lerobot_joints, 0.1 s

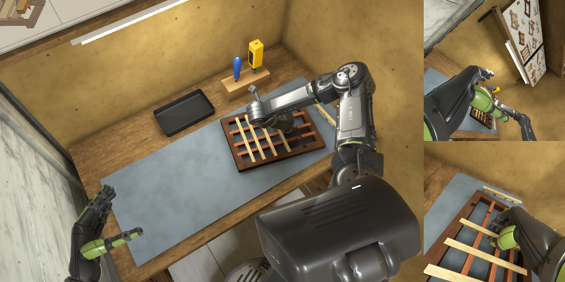R joints 86 69 -121 100 -117 91 -8, 348 -509 40, 12 -13 -98, -63 -78 3, 16, tips 15 31 125, 24 62 126, 6 62 125, -10 40 63, -22 40 56. L joints 36 14 15 129 86 -86 84, 387 107 479, -20 -98 8, -97 21 10, 96, tips 15 12 123, 21 -106 124, 4 -106 125, -13 -107 122, -28 -104 102. Torso joints 459. Base. Camera 95 140 1078, 35 -37 -86, -80 -60 -6
{"right_j1.pos": 85.7, "right_j2.pos": 69.3, "right_j3.pos": -121.5, "right_j4.pos": 100.2, "right_j5.pos": -117.5, "right_j6.pos": 91.2, "right_j7.pos": -7.9, "right_grip.pos": 16, "right_thumb_x.pos": 15.0, "right_thumb_y.pos": 31.2, "right_thumb_z.pos": 124.6, "right_index_x.pos": 23.6, "right_index_y.pos": 61.9, "right_index_z.pos": 125.8, "right_middle_x.pos": 5.8, "right_middle_y.pos": 61.6, "right_middle_z.pos": 125.2, "right_ring_x.pos": -9.8, "right_ring_y.pos": 40.1, "right_ring_z.pos": 62.7, "right_little_x.pos": -21.9, "right_little_y.pos": 40.1, "right_little_z.pos": 56.3, "left_j1.pos": 35.9, "left_j2.pos": 13.5, "left_j3.pos": 14.8, "left_j4.pos": 128.6, "left_j5.pos": 85.6, "left_j6.pos": -86.5, "left_j7.pos": 84.1, "left_grip.pos": 100, "left_thumb_x.pos": 15.0, "left_thumb_y.pos": 12.0, "left_thumb_z.pos": 123.1, "left_index_x.pos": 21.1, "left_index_y.pos": -105.7, "left_index_z.pos": 124.2, "left_middle_x.pos": 4.0, "left_middle_y.pos": -106.2, "left_middle_z.pos": 125.3, "left_ring_x.pos": -12.6, "left_ring_y.pos": -106.9, "left_ring_z.pos": 121.5, "left_little_x.pos": -28.1, "left_little_y.pos": -104.4, "left_little_z.pos": 102.2, "t1.pos": 458.5, "forward.pos": 0.0, "left.pos": 0.0, "turn_left.pos": 0.0}

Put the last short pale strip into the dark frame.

{"right_j1.pos": 88.7, "right_j2.pos": 71.9, "right_j3.pos": -120.3, "right_j4.pos": 103.1, "right_j5.pos": -117.6, "right_j6.pos": 94.6, "right_j7.pos": -9.3, "right_grip.pos": 16, "right_thumb_x.pos": 15.0, "right_thumb_y.pos": 31.8, "right_thumb_z.pos": 124.5, "right_index_x.pos": 23.6, "right_index_y.pos": 61.9, "right_index_z.pos": 125.9, "right_middle_x.pos": 5.8, "right_middle_y.pos": 61.7, "right_middle_z.pos": 125.2, "right_ring_x.pos": -9.8, "right_ring_y.pos": 39.9, "right_ring_z.pos": 65.1, "right_little_x.pos": -21.8, "right_little_y.pos": 40.6, "right_little_z.pos": 57.2, "left_j1.pos": 35.9, "left_j2.pos": 13.5, "left_j3.pos": 14.8, "left_j4.pos": 128.6, "left_j5.pos": 85.6, "left_j6.pos": -86.5, "left_j7.pos": 84.1, "left_grip.pos": 100, "left_thumb_x.pos": 15.0, "left_thumb_y.pos": 11.9, "left_thumb_z.pos": 123.1, "left_index_x.pos": 21.1, "left_index_y.pos": -105.6, "left_index_z.pos": 124.2, "left_middle_x.pos": 4.0, "left_middle_y.pos": -106.2, "left_middle_z.pos": 125.3, "left_ring_x.pos": -12.6, "left_ring_y.pos": -106.9, "left_ring_z.pos": 121.5, "left_little_x.pos": -28.2, "left_little_y.pos": -104.4, "left_little_z.pos": 102.2, "t1.pos": 458.5, "forward.pos": -0.1, "left.pos": 0.0, "turn_left.pos": 0.0}
